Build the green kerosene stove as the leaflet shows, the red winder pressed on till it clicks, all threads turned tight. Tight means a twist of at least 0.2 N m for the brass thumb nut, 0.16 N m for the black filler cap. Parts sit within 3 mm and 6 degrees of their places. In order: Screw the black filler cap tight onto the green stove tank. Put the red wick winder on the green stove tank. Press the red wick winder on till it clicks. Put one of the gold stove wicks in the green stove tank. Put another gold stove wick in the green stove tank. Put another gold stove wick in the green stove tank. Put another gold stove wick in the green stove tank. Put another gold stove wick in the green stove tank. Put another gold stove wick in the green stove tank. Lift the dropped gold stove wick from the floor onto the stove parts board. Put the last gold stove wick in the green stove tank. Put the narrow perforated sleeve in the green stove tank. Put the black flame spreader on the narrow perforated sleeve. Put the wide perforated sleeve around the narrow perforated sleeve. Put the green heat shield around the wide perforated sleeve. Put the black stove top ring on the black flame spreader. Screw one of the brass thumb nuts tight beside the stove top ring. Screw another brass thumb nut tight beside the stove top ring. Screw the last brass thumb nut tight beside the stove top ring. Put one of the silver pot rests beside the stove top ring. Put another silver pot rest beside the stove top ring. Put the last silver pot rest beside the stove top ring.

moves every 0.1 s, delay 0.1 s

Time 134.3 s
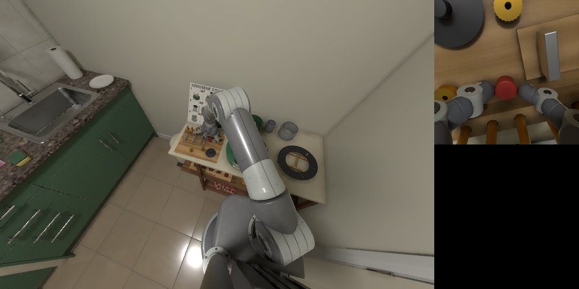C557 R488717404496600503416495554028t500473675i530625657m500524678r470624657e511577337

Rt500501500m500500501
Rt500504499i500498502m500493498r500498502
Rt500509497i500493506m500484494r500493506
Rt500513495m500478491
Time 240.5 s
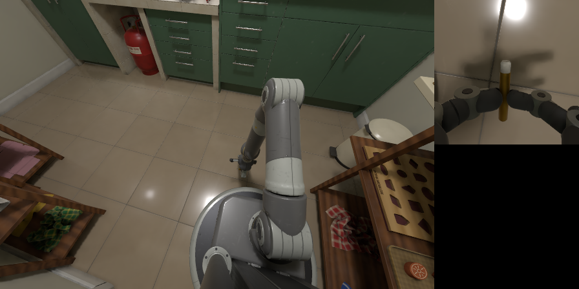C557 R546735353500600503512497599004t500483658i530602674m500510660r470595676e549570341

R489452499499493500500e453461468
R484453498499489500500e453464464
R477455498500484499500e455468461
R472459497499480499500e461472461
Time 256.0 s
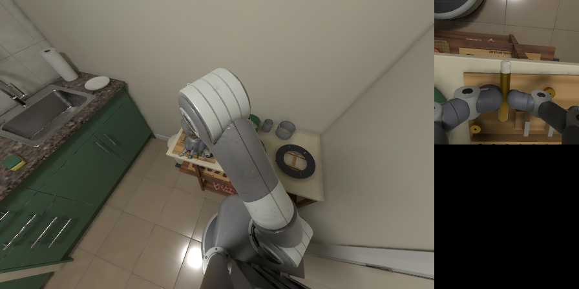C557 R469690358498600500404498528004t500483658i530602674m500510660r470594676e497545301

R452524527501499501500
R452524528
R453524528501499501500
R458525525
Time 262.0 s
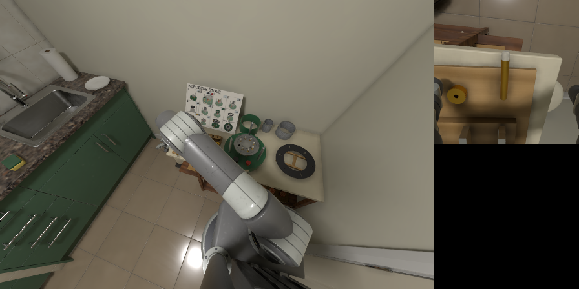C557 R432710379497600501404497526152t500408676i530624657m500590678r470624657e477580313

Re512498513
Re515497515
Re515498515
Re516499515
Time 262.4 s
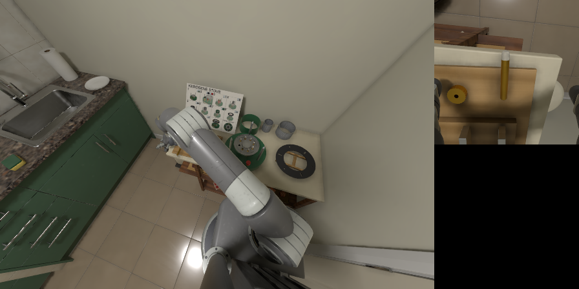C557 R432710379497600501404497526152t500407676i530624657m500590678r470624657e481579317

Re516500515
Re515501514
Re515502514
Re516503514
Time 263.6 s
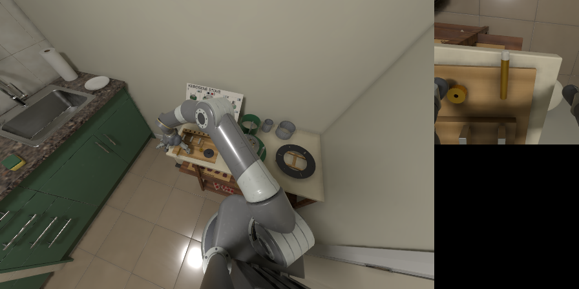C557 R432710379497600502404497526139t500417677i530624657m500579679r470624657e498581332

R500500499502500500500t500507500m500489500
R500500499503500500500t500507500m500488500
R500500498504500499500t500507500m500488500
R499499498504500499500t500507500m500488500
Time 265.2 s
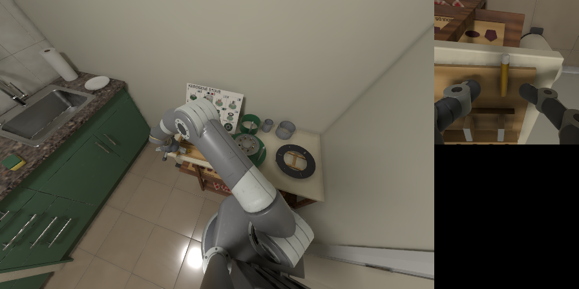C557 R431710376503596527403496524044t500457676i530624657m500525678r470624657e486572319

R500500496505500499500t500512500
R500500497506500499500t500501499m500497499
R500500498505500498500t500503499i500497502m500493498r500499501
R499500497505500498500t500505500i500501500m500499500r500500499
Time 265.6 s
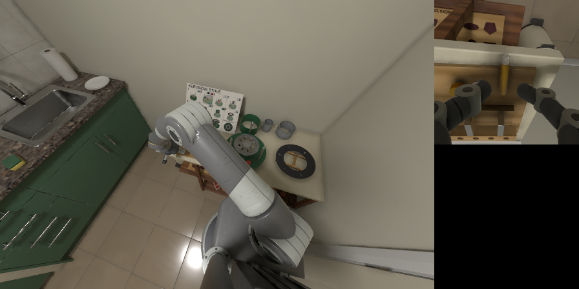C557 R431710375504594534403495524030t500469676i530624657m500523678r470624657e482571313

R499500498505500499500t500504501i500501499m500502501
R499500498505500499500t500504500
R500500497505500499500t500501500m500499500r500503497
R500500497505500499500t500503500m500501500r500505496
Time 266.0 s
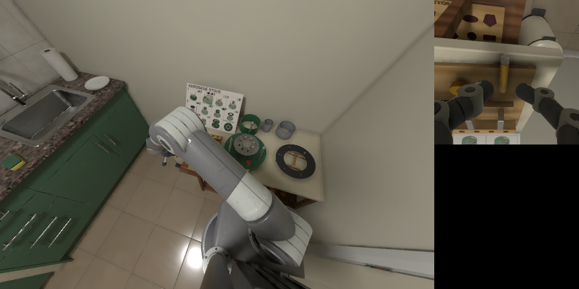C557 R431710374506591541403496524026t500472676i530624657m500522678r470620661e477571308

R500500498505500499500
R500500497505500499500
R500500497505500498500e490502487
R499500497505500498500
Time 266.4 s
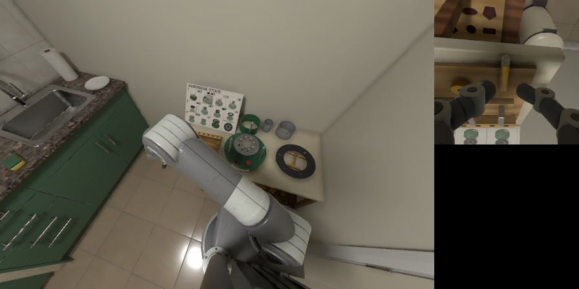C557 R430710373507588548403495523024t500475676i530624657m500523678r470624658e472571301

R499500498505500499500
R500501498505500499500
R500500497506499499500
R499500497505499499500
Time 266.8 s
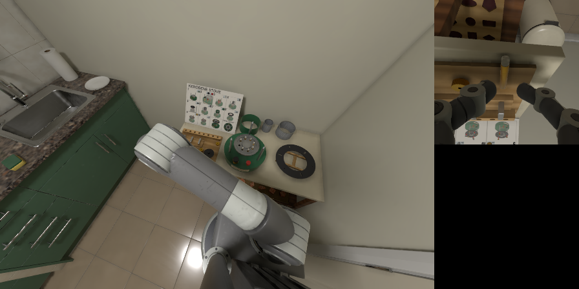C557 R430710372509584554403495523024t500475676i530624657m500523678r470625657e468573296

R499500497505500499500
R500500498505500499500
R500500497505500499500
R500500498505500499500
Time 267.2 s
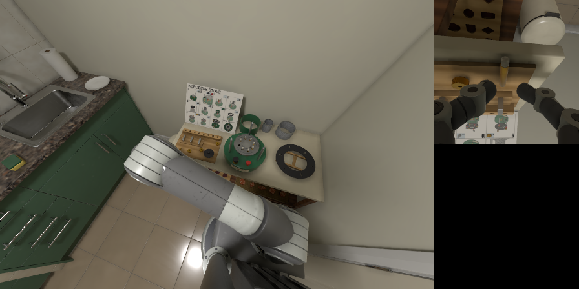C557 R430710371510579560403495522024t500475676i530624657m500523678r470625657e464575289

R500501498505500498500
R500500498505500498500
R499500498504500499500
R500500498503500500500
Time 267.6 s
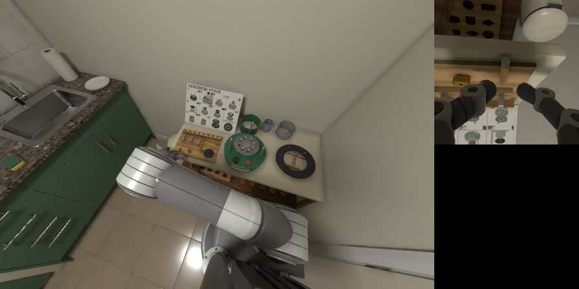C557 R430710371511574566402496522024t500475676i530624657m500523678r470625657e460579282

R500500499502500500500
R500500499502500499500
R500500499502500499500
R500500499502500500500
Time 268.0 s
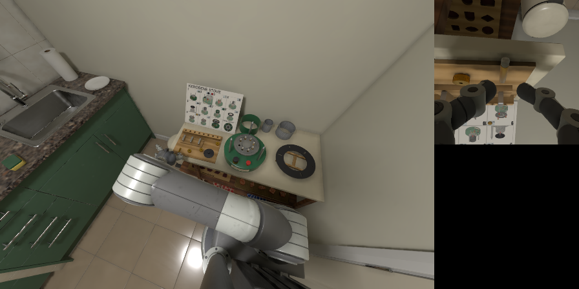C557 R430710370512572568403496522024t500475676i530624657m500523678r470625657e459580280

hold
hold
hold
R500506500
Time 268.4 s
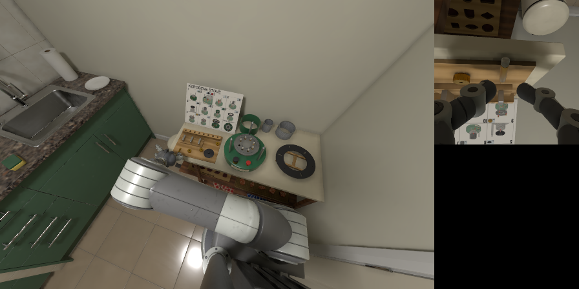C557 R430710370512571570403495522024t500475676i530624657m500523678r470625657e458580279

R500513500
R500515500
R500513500500499500500
R501512499
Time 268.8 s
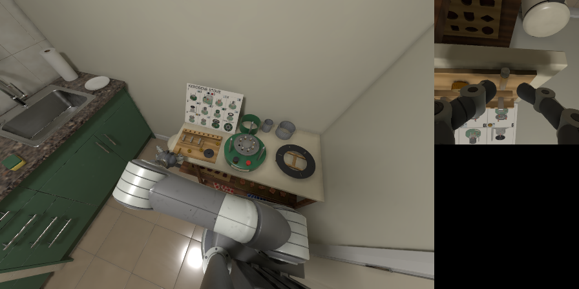C557 R430715370512571570403495522024t500475676i530624657m500523678r470625657e457584279

R501510500
R500506500
R500502500
hold
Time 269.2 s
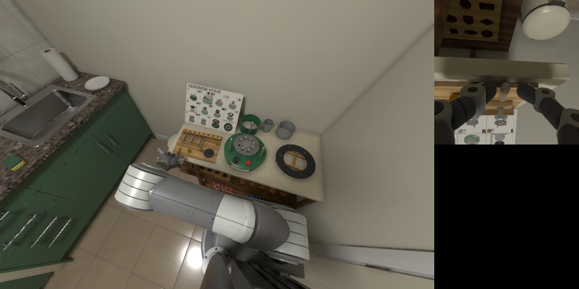C557 R430719370512571570402495521024t500475676i530624657m500523678r470625657e455588279

hold
R500500500500499499500t500505500m500495500
R500500500500498498500
R500500500500499499500t500505500m500495500
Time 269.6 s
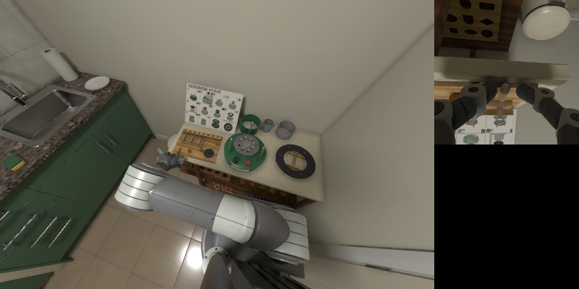C557 R430719370512570570402496520020t500477676i530624657m500521678r470625657e455588279

R501500500500502502500t500505500m500495500
Rt500505500m500495500
Rt500505500m500495500
Rt500505500m500495500
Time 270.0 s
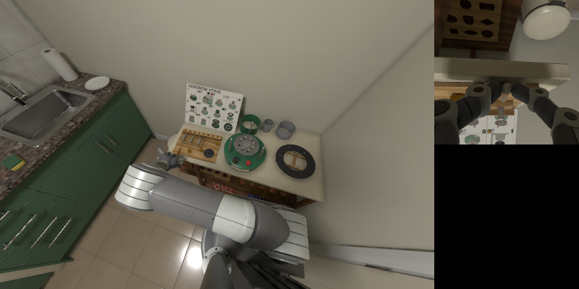C557 R430719370512571570402495521009t500483676i530624657m500515679r470625657e455588279

Rt500502499i500500501m500496498r500499500
Rt500505498i500496504m500492496r500497503
Rt500506497i500493506m500489495r500493506
Rt500504498i500493506m500494497r500493506
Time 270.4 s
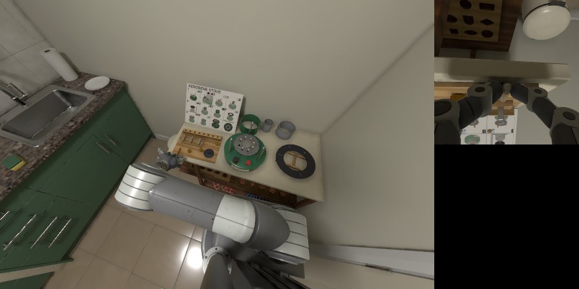C557 R430719370512571570402495521007t500483676i530623659m500514678r470623658e455588279

Rt500503498i500492506m500495498r500492507
Ri500492506
Rt500503499i500493505
Ri500495504m500495498
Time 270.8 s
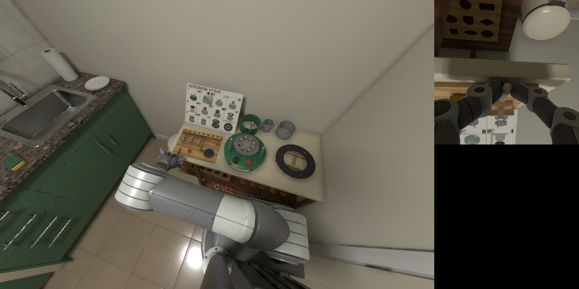C557 R430719370512571570402495521008t500483676i530613666m500514678r470614666e455588279

R500499500
R500498500
R500496500i500502498
R500494500
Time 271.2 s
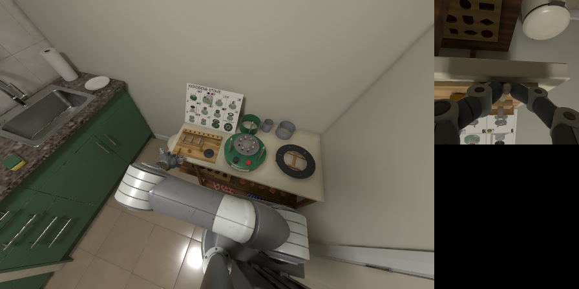C557 R430719370512571570402495521008t500483676i530610669m500514678r470614666e455588279

R500492500
R501491500i500498501
R501490500i500496503
R500488500
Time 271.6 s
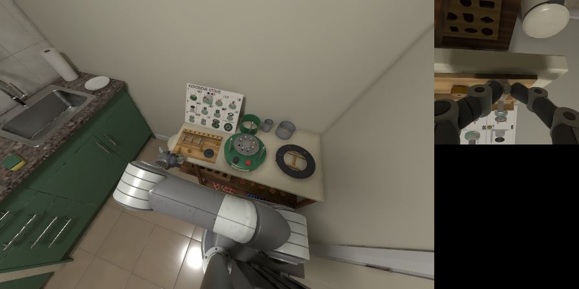C557 R430715370512571570402495521008t500483676i530611668m500514678r470614666e456585279

R500486500
R500485500
R500490501i500501499
R501497500
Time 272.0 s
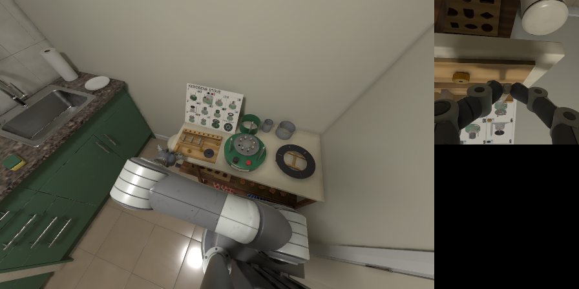C557 R429709370511571570402495521008t500483676i530608670m500514678r470614666e458580278

hold
Ri500499500
R501498500
R503488501499500500500
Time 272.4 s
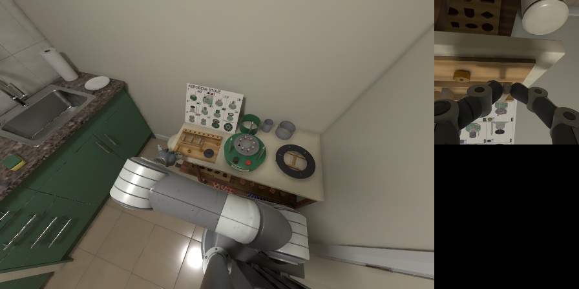C557 R430709370512571570402495521008t500483676i530608669m500514678r470614666e458579278

R507477501497500500500
R517474501493499499500
R528477503488498499500i500499501
R536479505485498500500t500504498i500498502m500494497r500499501
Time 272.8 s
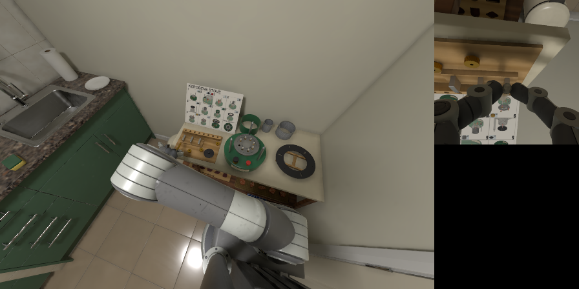C557 R435700370511576565402498520008t500483676i530607670m500514678r470614666e464570281

R539479505483498500500t500505498i500495503m500492497r500497502
R540478504482498499500t500506498i500494504m500491497r500496503e552465537
R541478505482498499500t500506498i500494503m500490497r500496503e550471529
R540479505483498500500t500507497i500495503m500489496r500498501e547476524
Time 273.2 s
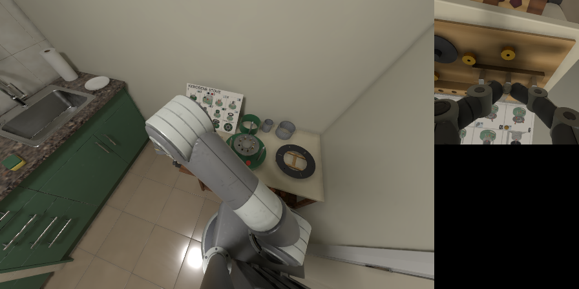C557 R452691371510589545401503517007t500483676i530602673m500514678r470610669e483553295

R538479505483498500500e544480521
R538479505483498500500t500508497i500497501e541484518
R538480505483498501500r500496502e541489518
R539480504482498501500r500495503
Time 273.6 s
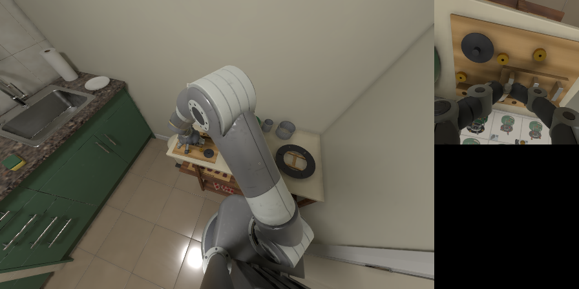C557 R469682373509597523401506512006t500484675i530597675m500514678r470608670e502543304

R540480505482497501500i500498501m500489495r500495503
R540480505482497501500r500495503
R540480505482498502500
R540479505482498502500
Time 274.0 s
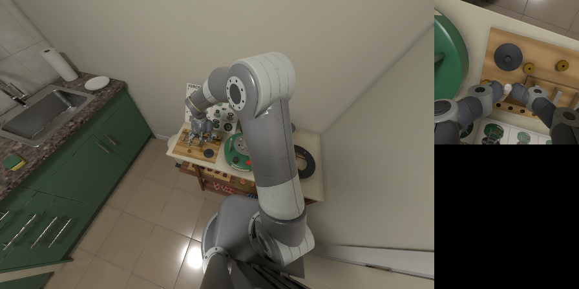C557 R486673374507600498400507506006t500484675i530595676m500514678r470602674e520540311

R541480506482497502500
R541480505482497502500
R540481505482498502500
R540481505483498502500
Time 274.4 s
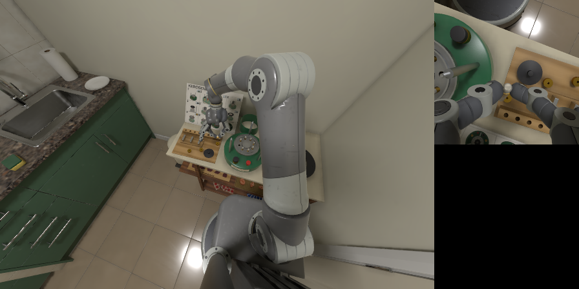C557 R503664376504596472400504500006t500484675i530595676m500514678r470600674e531543318

R541481505483497502500
R541481505482497502500
R540483505482498503500
R538492505483499503500
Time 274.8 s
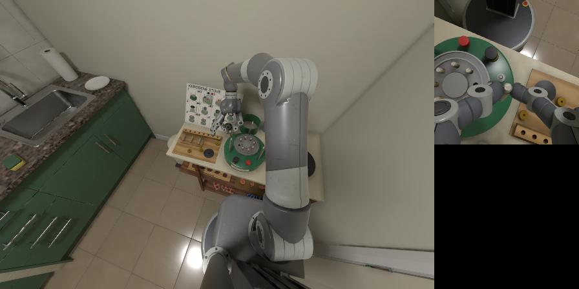C557 R521655377502586450400499495006t500484675i530595676m500514678r470600674e539549326

R535504504484498502500
R528523503487498502500
R519541502491499501500
R511544500495500500500t500506498i500499500m500490496
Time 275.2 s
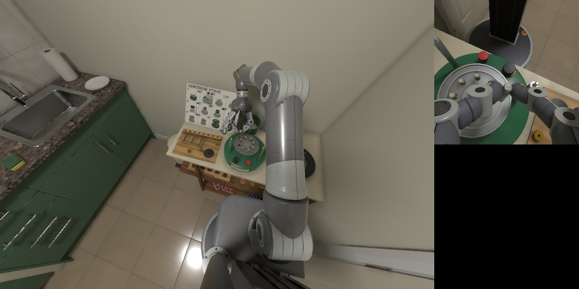C557 R534660379499575433400493493006t500484675i530595676m500514678r470600674e546562336

R504535500m500489496
R501520500t500507498
hold
Rt500506498m500490496
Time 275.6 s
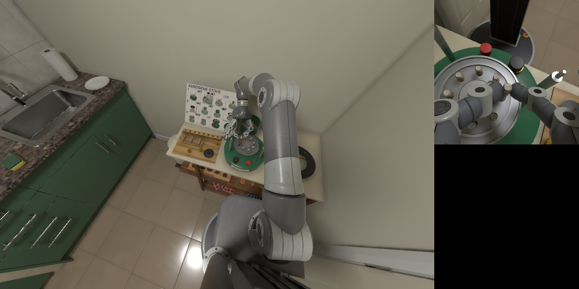C557 R536672379499572431400493494006t500484676i530594676m500514678r470600674e547572342

Rt500503499i500501500m500494498
R500500499i500506497m500495498r500503498
R500501499499500501500i500508496r500504497
R500501499499500502500i500509495r500505497
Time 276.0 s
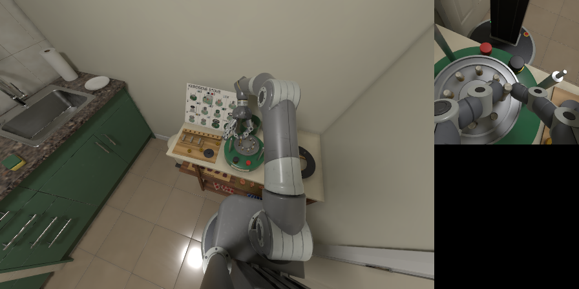C557 R536672378499573431400493494007t500484676i530597675m500514678r470602674e547572342

R501502500499501502500t500503499i500507496
R501502499499501502500
Ri500503498r500501499
hold
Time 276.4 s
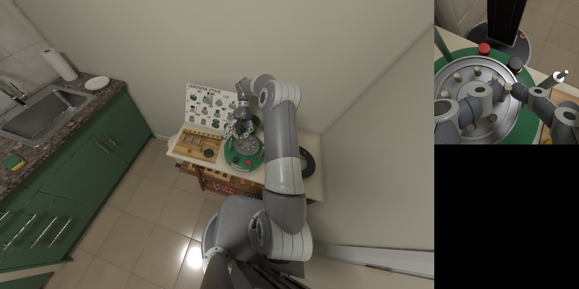C557 R536673378497571430401490495007t500484676i530605671m500514678r470606671e548573342

hold
R500502500499500500500
R500504500
R500506501
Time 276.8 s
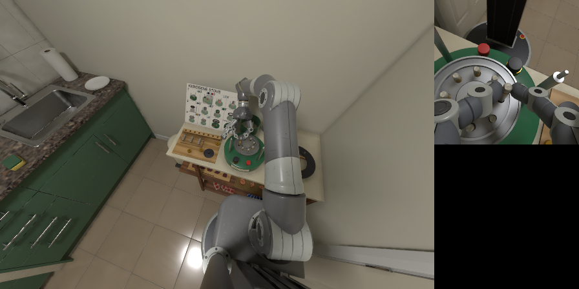C557 R536674378497571429401490495007t500484676i530606670m500514678r470606670e548574342

R500506500
R500507499
R500509500
R500516500
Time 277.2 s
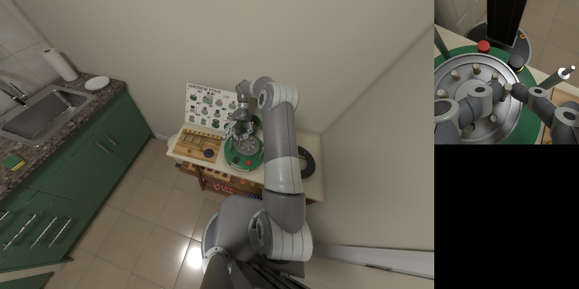C557 R536677378497571429401490495007t500484676i530606670m500514678r470606670e548576343

R500522500e496512505
R500521500
R500515500
R500507500
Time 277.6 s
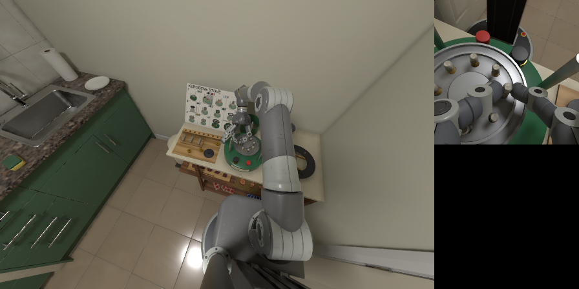C557 R536685378497570429401490495007t500484676i530606670m500514678r470606670e547581345

hold
R501501500t500503499i500500501m500492497
Rt500504499i500498502m500491497r500498501
Rt500503499i500497502m500493497r500497502
